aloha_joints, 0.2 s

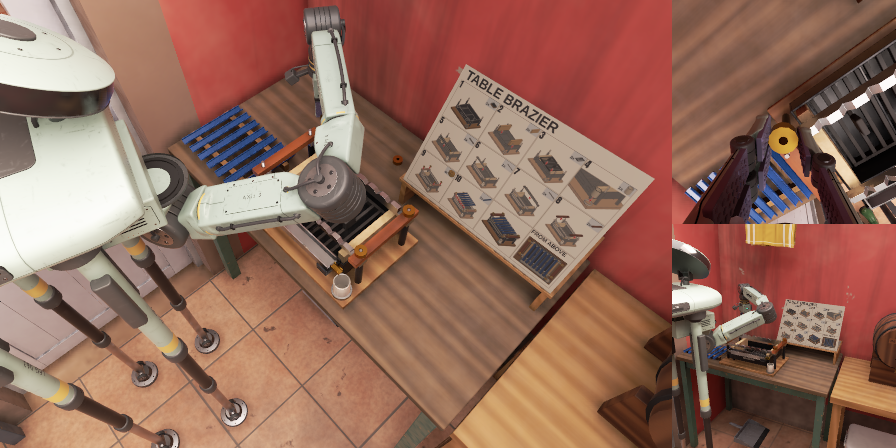R joints 41 111 -73 107 115 -98 92, 644 130 202, 1 0 -100, -35 -94 0, 25. Torso joints 619. Base. Camera 281 -621 1022, 25 48 -84, 89 -46 0
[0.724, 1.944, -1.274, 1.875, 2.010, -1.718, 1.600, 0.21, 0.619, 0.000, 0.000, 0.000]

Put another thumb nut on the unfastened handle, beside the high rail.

[0.724, 1.961, -1.216, 1.918, 2.065, -1.747, 1.582, 0.18, 0.619, 0.000, 0.000, 0.000]
